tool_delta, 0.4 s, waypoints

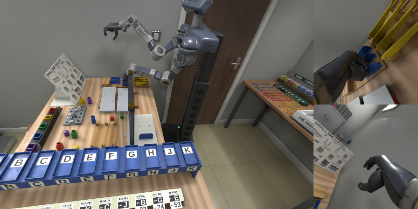R -347 356 1314, -40 88 26, -91 -40 -4, 53, tips 15 13 124, 24 81 125, 6 81 125, -10 40 66, -22 39 59. L -211 761 1295, -31 95 -4, 15 0 -99, 0, tips 14 -40 124, 23 -54 125, 3 -53 125, -10 -40 61, -19 -36 58. Base. Camera 1610, 6 61 79, 100 -10 0

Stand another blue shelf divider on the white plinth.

R500500500500500500499t500501500m500501500r500501500l500500499 L497501490t504474488i498513495m502514492r500500500l502500501 B500500500
